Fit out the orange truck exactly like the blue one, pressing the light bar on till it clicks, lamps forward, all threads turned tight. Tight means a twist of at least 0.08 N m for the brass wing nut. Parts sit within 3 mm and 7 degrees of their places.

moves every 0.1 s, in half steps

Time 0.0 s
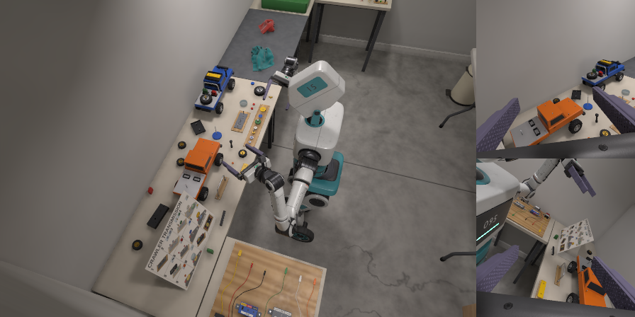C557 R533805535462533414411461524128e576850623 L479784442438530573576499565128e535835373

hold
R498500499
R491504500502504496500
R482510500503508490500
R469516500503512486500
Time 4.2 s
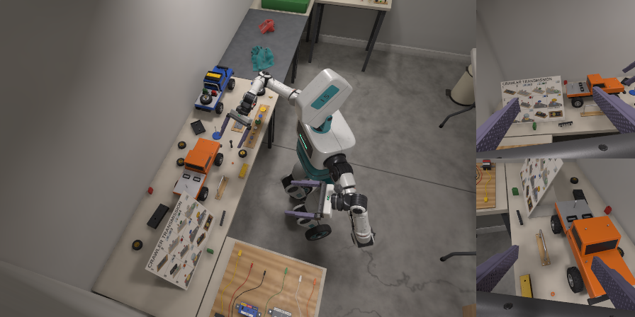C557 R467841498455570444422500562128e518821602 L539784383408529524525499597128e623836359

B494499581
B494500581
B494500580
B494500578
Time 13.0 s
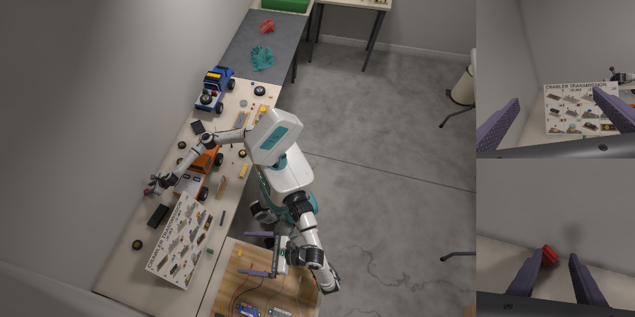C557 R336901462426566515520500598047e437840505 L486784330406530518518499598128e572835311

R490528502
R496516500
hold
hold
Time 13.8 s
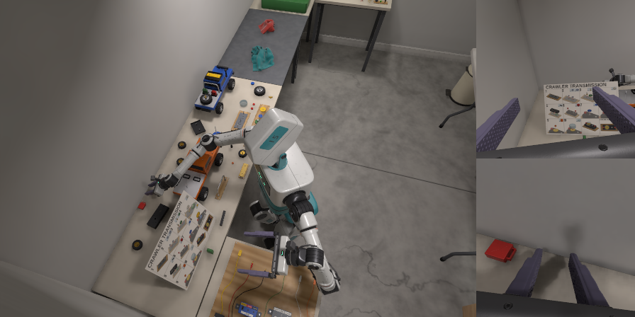C557 R335904463426566515519500598047e437842503 L486784330406530518518499598128e572835311

R513470502
R520460519500504500500
R526458542500510500500
R536450568500514500500
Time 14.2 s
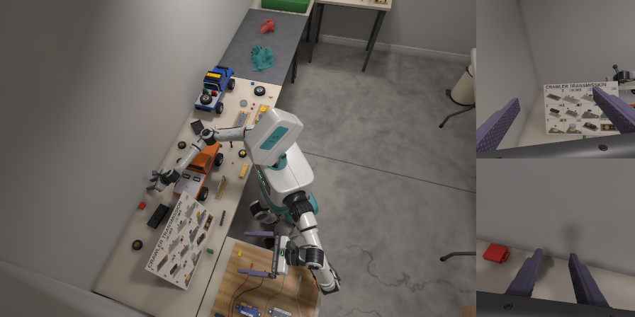C557 R340894469427565518524500597047e437838511 L486784330406530518519499598128e572835311

R544446588501516498515
R547442596501520498500e519466580
R548442599500520500500e521466575
R548444599500520500500
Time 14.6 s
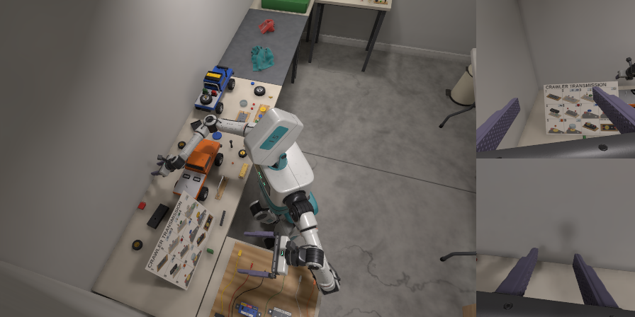C557 R350882490430565528537500593062e441832529 L486784330406529518519499598128e572835311

R549444600501522498500
R549446601501522498500
R550450602500520500500
R551456605501520498500
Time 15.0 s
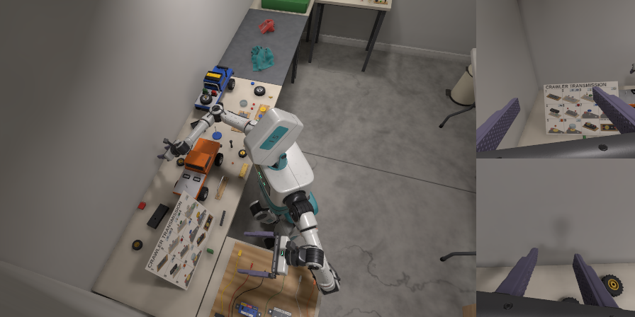C557 R362870512435565538551501586062e450827545 L486784330406530518519499598128e572835311

R550460607501522498500
R552466608500522500500
R554472609500522500500
R556478609501522498500
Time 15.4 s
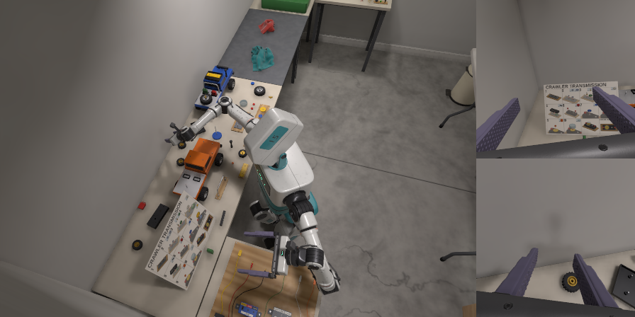C557 R373863536442566548564501577062e462824558 L486784330406530518519499598128e572835311

R556484609501520498500
R555490611500520500500
R555494611500520500500
R556498609501520498500
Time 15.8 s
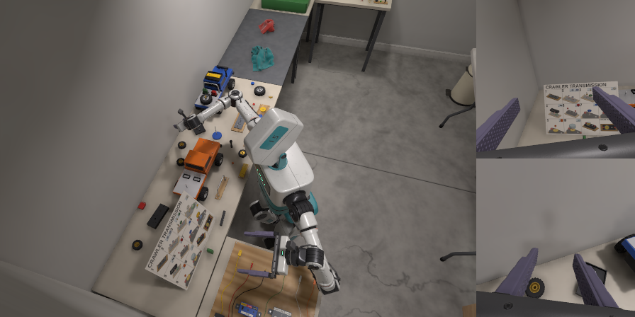C557 R386861561450566556575500566062e477822568 L486784330406530518519499598128e572835311

R557500608501520498500
R554500604500520500500
R550500598500518500500
R538500576500514500500e544500515
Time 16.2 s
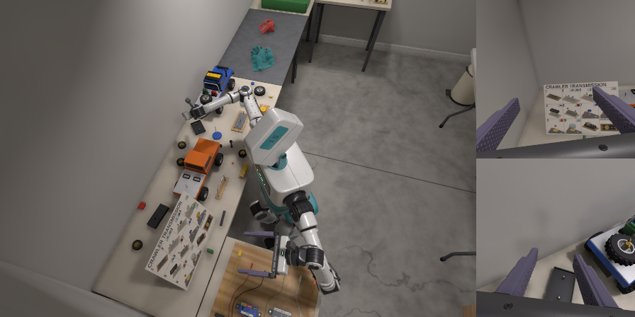C557 R396861581457566562583500556062e492819574 L486784330406530518519499598128e572835311

R525500550500510500500
R511500523
R504500506
hold
hold
